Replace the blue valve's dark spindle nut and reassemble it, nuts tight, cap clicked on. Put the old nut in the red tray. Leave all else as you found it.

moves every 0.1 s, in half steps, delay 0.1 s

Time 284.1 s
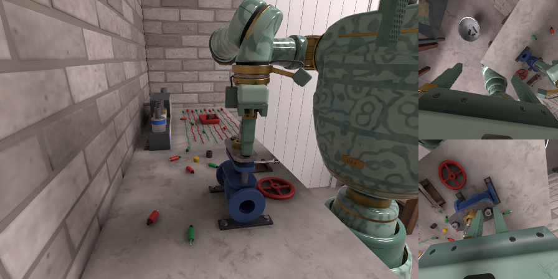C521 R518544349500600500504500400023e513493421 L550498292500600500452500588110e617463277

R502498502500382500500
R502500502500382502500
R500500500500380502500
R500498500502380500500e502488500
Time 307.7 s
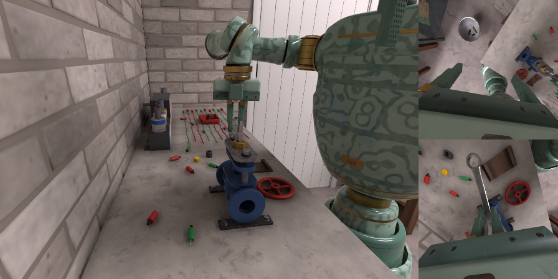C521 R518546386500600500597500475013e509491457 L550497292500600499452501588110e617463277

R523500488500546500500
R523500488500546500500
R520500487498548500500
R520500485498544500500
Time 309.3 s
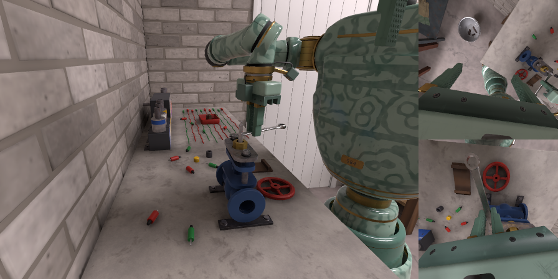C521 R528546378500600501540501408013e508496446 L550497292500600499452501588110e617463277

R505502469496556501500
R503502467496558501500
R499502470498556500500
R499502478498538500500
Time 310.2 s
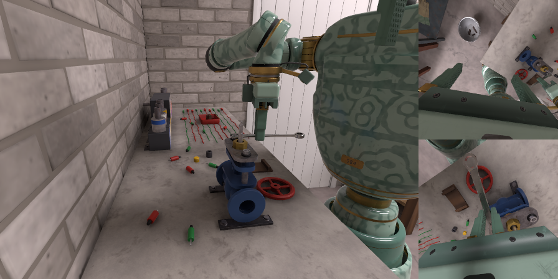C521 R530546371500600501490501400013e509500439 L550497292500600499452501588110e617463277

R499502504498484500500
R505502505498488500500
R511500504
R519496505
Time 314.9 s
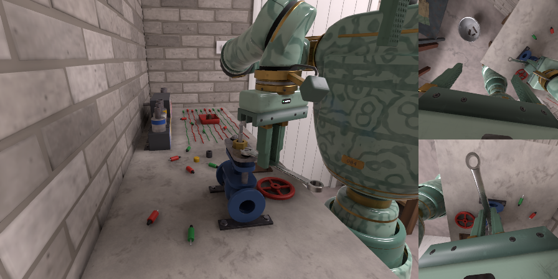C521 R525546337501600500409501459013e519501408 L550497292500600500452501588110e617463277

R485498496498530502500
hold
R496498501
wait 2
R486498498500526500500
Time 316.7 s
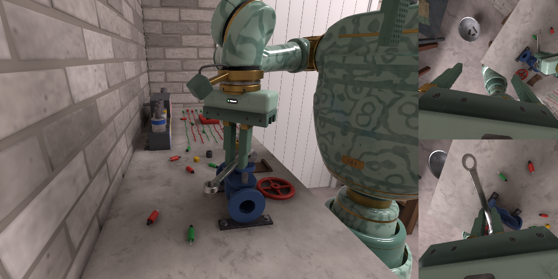C521 R512546337501600500417501556014e519503408 L550498292500600500452500588110e617463277

hold
hold
R499496504500496502500
R504498499500482502500
R503498495500486500500
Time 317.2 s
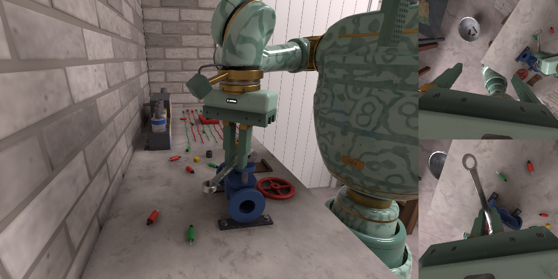C521 R512546337500600500416500555013e519503408 L550498292500600500452500588110e617463277

R500496490500494500500
R497494482
R497492480
R498486488
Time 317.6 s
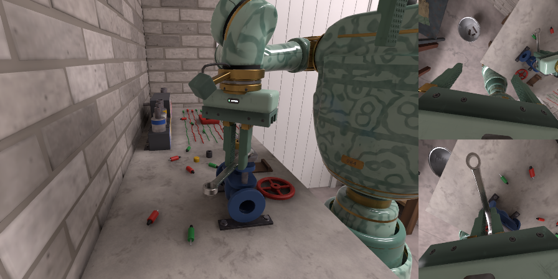C521 R512546335500600500413500549013e521501405 L550497292500600500452501588110e617463277

R502474498
R503452508500490500500
R507436519500480500500
R513436545500464500500
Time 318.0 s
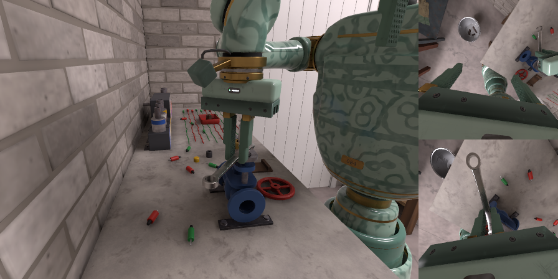C521 R511540333500600500411500546013e521497404 L550498292500600500452501588110e617463277

R521448570500448500500
R526468591502438500500
R528488603504432499500
R530502607504430499500
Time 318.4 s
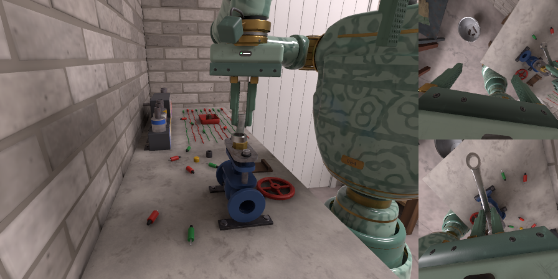C521 R515529347499600499401499513013e514491417 L550498292500600500452500588110e617463277

R532508606502430498500
R532516606502430498500
R530524605504430499500
R530536603504430499500
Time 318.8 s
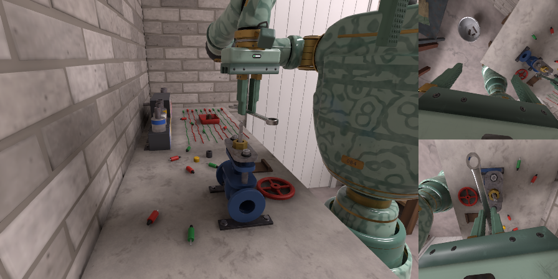C521 R521530369499600499408499461013e509491439 L550498292500600500452500588110e617463277

R529544597502430498500
R526556591502430498500
R523568584502430500500
R521580570502430500500
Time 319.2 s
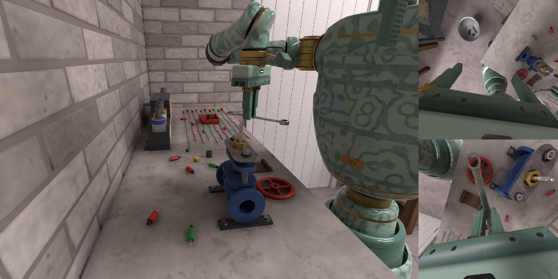C521 R527542392500600500446499416013e510497464 L550497292500600500452500588110e617463277

R517588558500432500500
R513594545500434498500
R509598531500440500500
R507590517500454500500
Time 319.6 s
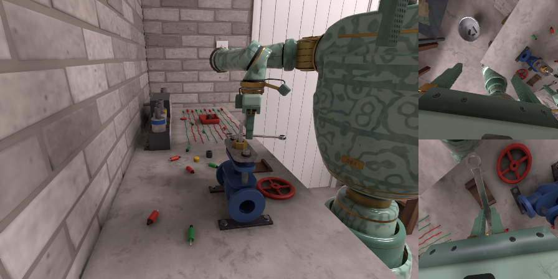C521 R530559403500600500488500401013e513503473 L550497292500600500452500588110e617463277

R503576510500468500500
R501554506500484500500
R502532502
R502512500
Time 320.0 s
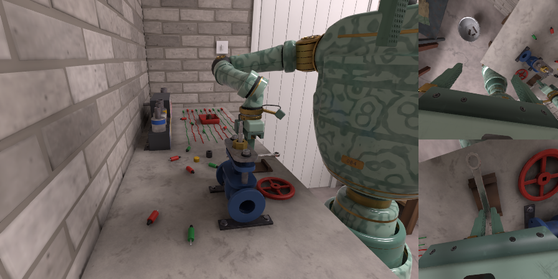C521 R531576406500600500514500401013e514510476 L550498292500600500452500588110e617463277

hold
hold
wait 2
R500506502
R500514502
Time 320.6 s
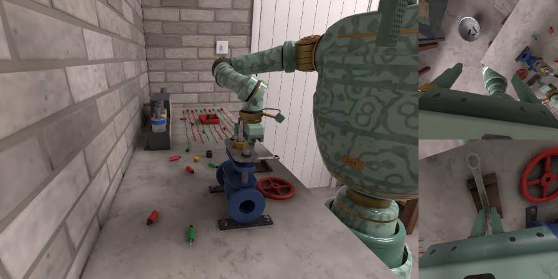C521 R531578406500600500514500401013e514511475 L550497292500600500452501588110e617463277

R500516500
R500512500
hold
R502502500
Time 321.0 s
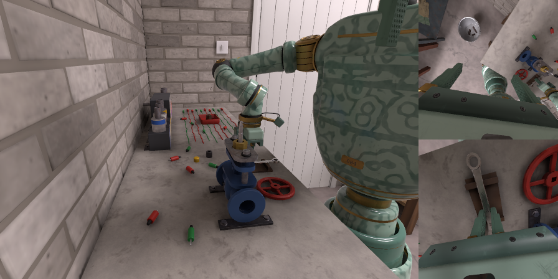C521 R531581406500600500514500401013e515512475 L550497292500600500452500588110e617463277

hold
hold
hold
R502502502500500500521
hold
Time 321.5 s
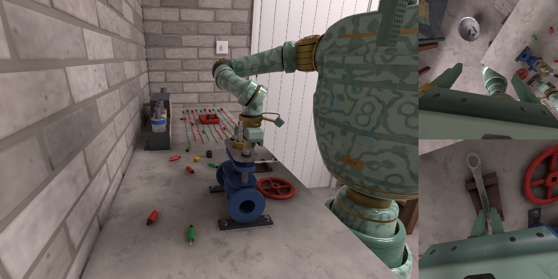C521 R531581406500600500513500401033e515512475 L550498292500600500452501588110e617463277

R500500500
hold
R500492500
R502482500
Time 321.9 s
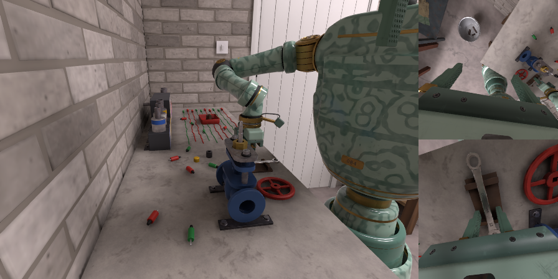C521 R531581406500600500513500401034e515513475 L550497292500600500452501588110e617463277

R497470505500494500500
R488458512500488500500
R475460520500470500500
R462470530500446500500
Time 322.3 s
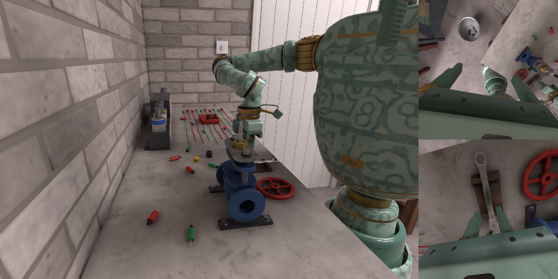C521 R529574408500600500521500402034e515509477 L550497292500600500452500588110e617463277

R453482537500426500500
R449490538500410500500
R447494538500402500500
R447496540500400500500
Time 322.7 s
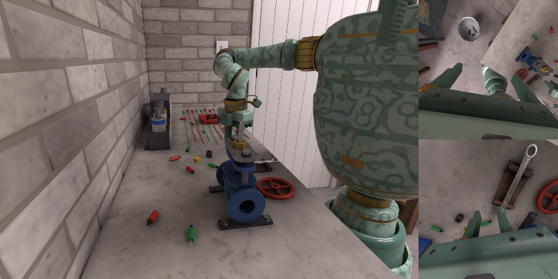C521 R518570415500600500572500430034e518502486 L550497292500600500452500588110e617463277

R447498540500402502500
R447500540500406502500
R449504538500422502500
R453512537500444500500
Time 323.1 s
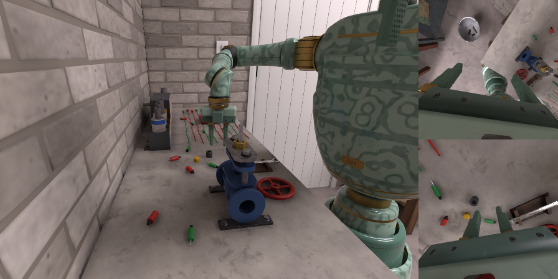C521 R505571425500600500600500500034e523499493 L550497292500600500452500588110e617463277

R464518528500468500500
R482522513
R496518503500496502500
R502508502
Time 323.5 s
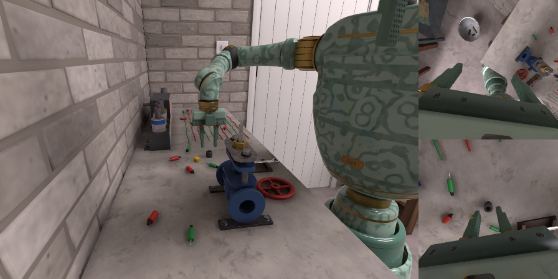C521 R500575429501600500599499515034e523500494 L550498292500600500452500588110e617463277

hold
hold
hold
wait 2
R500514500
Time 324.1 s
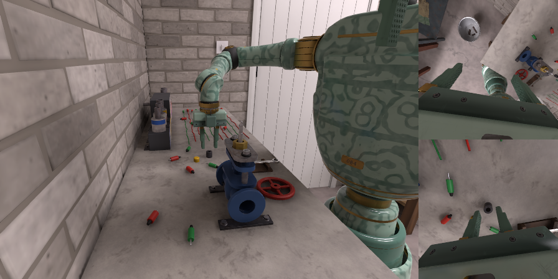C521 R500575429500600500599500515034e523500494 L550497292500600500452501588110e617463277

R500528500
R500532500
R500526500
R502516500
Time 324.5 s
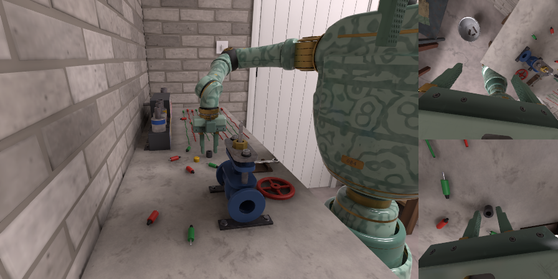C521 R500581429500600500599500515034e523501493 L550498292500600500452501588110e617463277

Re497494496
hold
hold
hold
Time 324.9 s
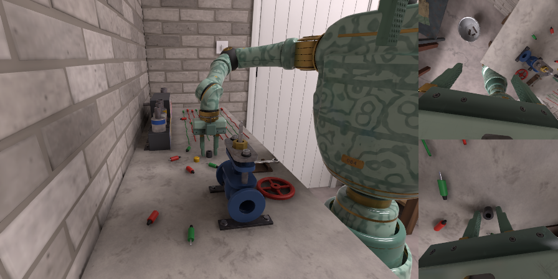C521 R500582429500600500599500515034e522501493 L550497292500600500452500588110e617462277

R500498502500500500476
hold
hold
hold
R500494500
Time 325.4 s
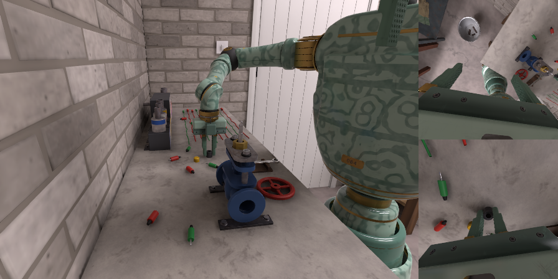C521 R500582429500600500599500515020e522501493 L550497292500600500452501588110e617462277

R502484500
R502464500500498500500
R502440498500492500500
R503420493500480500500
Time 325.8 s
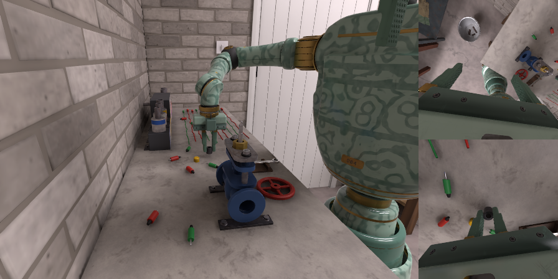C521 R500577429500600500599500516020e523500494 L550497292500600500452501588110e617462277

R504406489502466500500
R506398483502458500500
R508396474500452500500
R511398464500448500500
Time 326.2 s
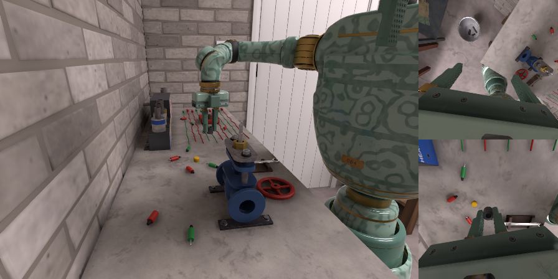C521 R501556426500600500591500541020e523494494 L550497292500600500452501588110e617462277

R511404454502448500500
R514412443502448500500
R518420431500448500500e475448439 Le502500500
R521432422500450500500e475448427
